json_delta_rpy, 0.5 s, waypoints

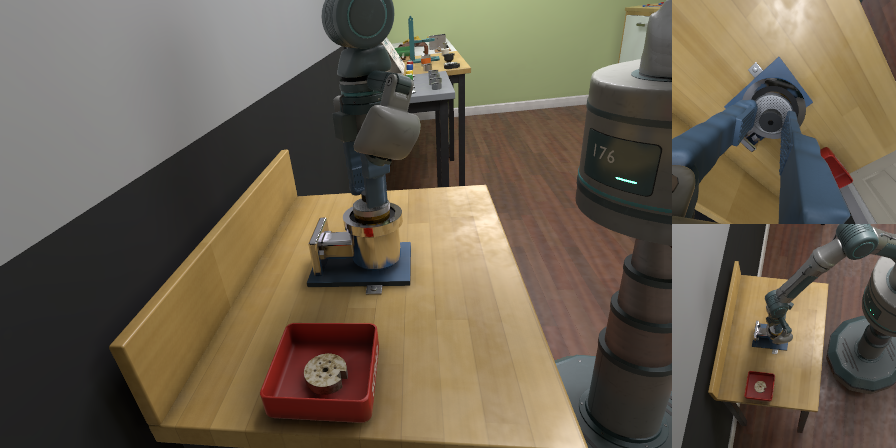R 620 11 132, 0 -1 -100, -16 99 -1, 34. Base. Camera 797 567 389, -18 -88 -45, -96 26 -14

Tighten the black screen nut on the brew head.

{"arm": {"position": {"x": -12.6, "y": -12.4, "z": 0.4}, "rotation": {"roll": 0.0, "pitch": 0.3, "yaw": 69.9}}, "base": {"forward": 0.0, "left": -0.1, "turn_left": 0.0}}
